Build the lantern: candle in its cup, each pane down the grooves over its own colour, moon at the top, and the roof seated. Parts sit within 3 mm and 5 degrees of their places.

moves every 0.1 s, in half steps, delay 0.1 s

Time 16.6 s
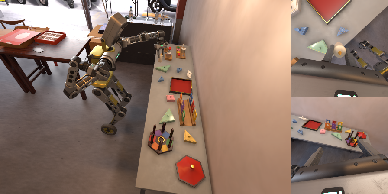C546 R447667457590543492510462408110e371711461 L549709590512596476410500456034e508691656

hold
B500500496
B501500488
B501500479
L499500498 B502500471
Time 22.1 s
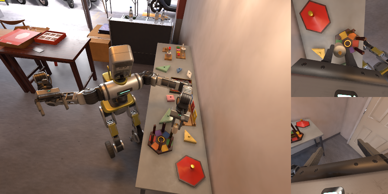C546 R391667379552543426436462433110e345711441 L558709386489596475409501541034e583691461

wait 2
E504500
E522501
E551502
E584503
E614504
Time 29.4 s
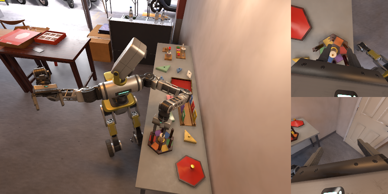C546 R377667391539543419426462444110e342711458 L527723378487596475413500549050e580698441

B504500433
B504500440
B503500451
B502499465
B501499483
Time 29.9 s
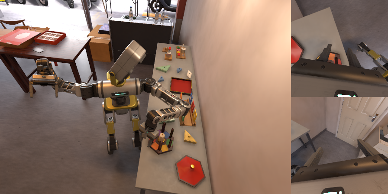C546 R363667408522543412416462460110e342711481 L507723365482596479425501566050e571698415

R501500497 B504500496
L503500501 B510501501
B514500501
B510500501
B503500505
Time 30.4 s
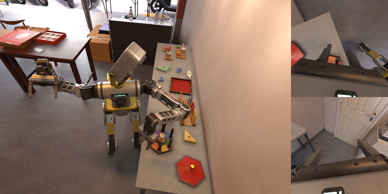C546 R363668403521543412416463461110e343711477 L508723360482596479425500566050e572698410

B500500513
B500500524
R500502496 L501502497 B501500536
L502500499 B501500546
L503500501 B501500555
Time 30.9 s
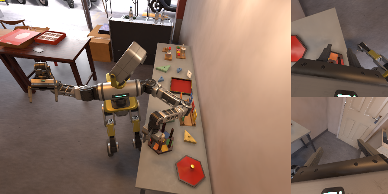C546 R370668393530543415420462452110e342711465 L518723365484596477419501558050e577698422

B501500562
R502500500 B502500569
B502500574
L502500500 B502500578
R500498500 B502500580
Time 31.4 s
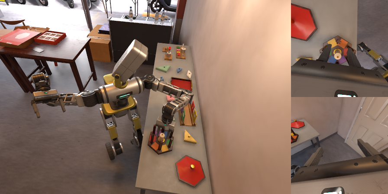C546 R392668371551543426435462434110e347711433 L543723383491596474406501535050e585698453

L500500502 B502500580
B502500580
B502500578
B502500574
B502501568
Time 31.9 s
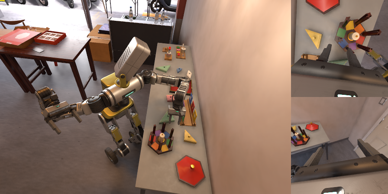C546 R423667354570543444457462418110e362710400 L564723409499596472400501507050e584698488

B502501561
B501500553
B501500545
L499498497 B501500535
B501500525
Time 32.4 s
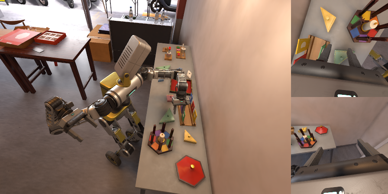C546 R445667349580543458473462411110e376710382 L573723428504596472401501488050e578698510

R497500501 B500500514
L498500499
L498500499
hold
hold
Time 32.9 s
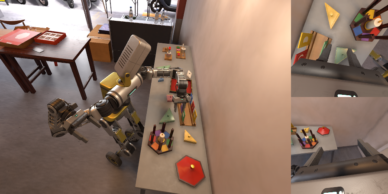C546 R447667348581543460476462411110e378711380 L574723431505596472401501486050e577698512

hold
E493502
E471507
E438516
E405525
E382532
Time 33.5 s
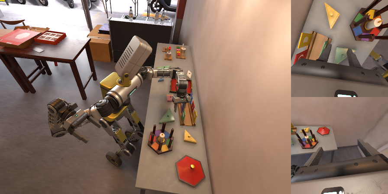C546 R447667348581543460476462411110e378711380 L574723431505596472401501486050e577698512

E374534
E384531
E411523
hold
hold
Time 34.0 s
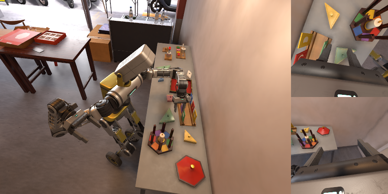C546 R448667348581543460476462411110e378711380 L574723431505596472401501486050e577698512

hold
hold
hold
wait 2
L517508528494506502496
L534516559490510501492
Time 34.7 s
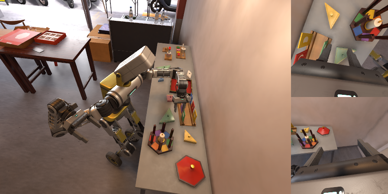C546 R447667348581543460476462411110e378711380 L574723431504596472401500486050e576699515

L543520575488512502500
L542518571486514502496
L541518569486514502500
L542520571488512502496
L543520573488512502500
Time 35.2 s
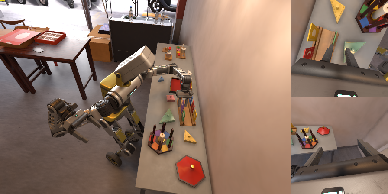C546 R448667348581543460476462411110e378711380 L585728450499592461400498498034e568703539

L538516566488512502500
L525510541
L510504514
hold
hold
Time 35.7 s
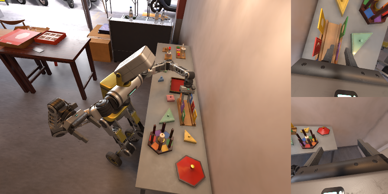C546 R447667348581543460476462411110e378711380 L592731461495589455400497505034e563702548

L498534501
L496566499500500500483
L496564501
L498542501
L500520500
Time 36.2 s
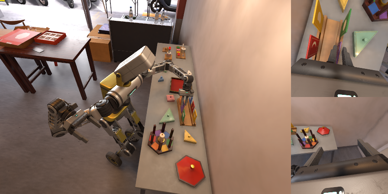C546 R448667348581543460476462411110e378711380 L591742461495589455400497505017e561705549

hold
hold
L500500500501500502483
hold
L500500500500500500500
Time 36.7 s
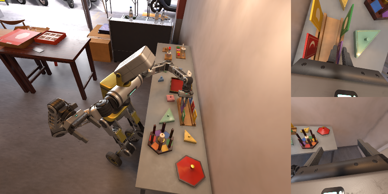C546 R447667348581543460476462411110e378711380 L591744461495589455400496504003e561705549

hold
L500494500
L502466499
L502430499500502500500
L498406499500516500500
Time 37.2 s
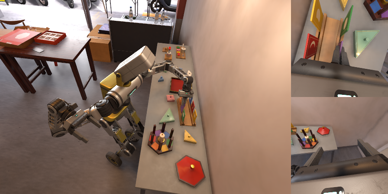C546 R448667348581543460476462411110e378711380 L591739461495589455400496505003e562704548

L493396496499530498500
L486402488499536498500e531476455
L475412480500538500500e533476449
L466426470500540500500e531480445
L458440463500540500500e528484446
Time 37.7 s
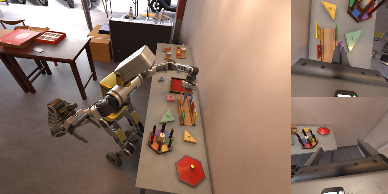C546 R447667348581543460476462411110e378711380 L587714458483589458405497532003e570698537

L448456451498538501500
L439470441498538499500
L430486433499538498500
L424496427500536500500
L421504423500536500500
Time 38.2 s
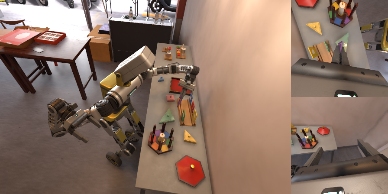C546 R448667348581543460476462411110e378711380 L571705443470589466423499564003e576696519

L421506423498536501500
L421508423498536501500
L423508423498534499500
L423508423498534499500
L421508425498536501500e488482412
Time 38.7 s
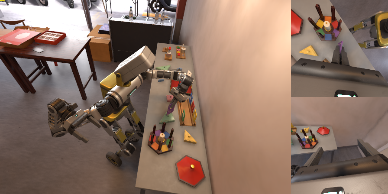C546 R448667348581543460476462411110e378711380 L550707423461589477448499585003e577695494

L421508425500536500500e480468412
L429506429499532498500
L455504455498520499500
hold
L501500502
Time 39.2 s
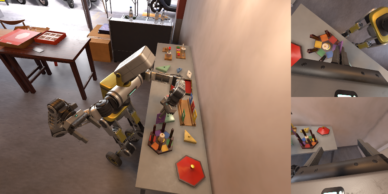C546 R447667348581543460476463411110e378711380 L534708407457590487472500596003e572691477

hold
hold
L502506499
L502514501
L502520501
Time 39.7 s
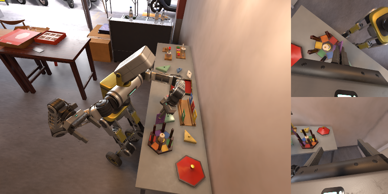C546 R447667348581543460476462411110e378711380 L534709407457589487471501596003e573692478

L500518500
L500512500
hold
hold
hold
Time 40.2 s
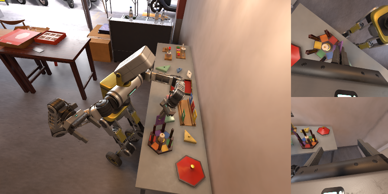C546 R447667348581543460476462411110e378711380 L534713407457589487471501596003e573694478

L500532500
L500566500
L500582500
L500578500
L500578500
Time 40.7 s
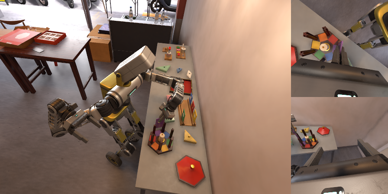C546 R448667348581543460476462411110e378711380 L534726407457589487471500596003e573702481

L500576500
L500556500
L501532502500500500513
L501514502
L500504500
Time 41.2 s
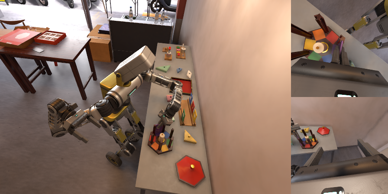C546 R447667348581543460476462411110e378711380 L534740407457589487471500596016e573709483

hold
hold
hold
L500458500
L504420505500496500500
L522428533500484500500
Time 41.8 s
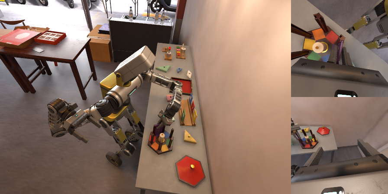C546 R448667348581543460476462411110e378711380 L534735407457589487471501596016e573705482

L544464564500472500503
L557486579500464500500
L557494579500462500500
L557500579500464500500
L557504579500464500504
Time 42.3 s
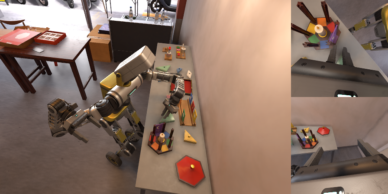C546 R447667348581543460476462411110e378711380 L546727424463589475445501584019e577703508

L558506581500464500500
L558506581499464498500
L557506579499464498500
L557506579500464500504
L559504580498464501500
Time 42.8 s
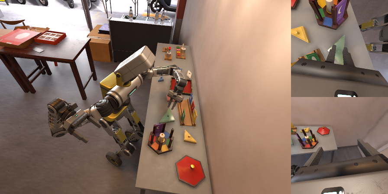C546 R447667348581543460476462411110e378711380 L562728446474589463421502561027e569703537

L559504580498464501500
L558506581499464498500
L558506581499464498505
L558506583500462500500
L560506582500462500500
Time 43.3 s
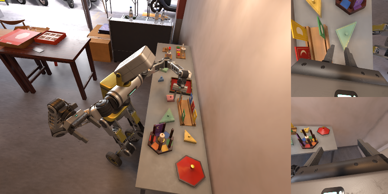C546 R447667348581543460476462411110e378711380 L578730468489589455405503531032e554697558

L560504582499464498500
L555504578499466498500
L533504549500478500500
L513502517500492500503
hold
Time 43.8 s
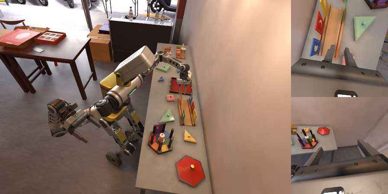C546 R447667348581543460476462411110e378711380 L590731485501588453400504504032e544692566

hold
hold
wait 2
L499534498
L501566498500502500482
L502566499
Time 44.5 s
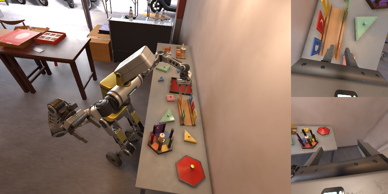C546 R447667348581543460476462411110e378711380 L590736485501588453400504505035e544692566

L502542501500500500500
L501520502
hold
hold
L500500500500500500483
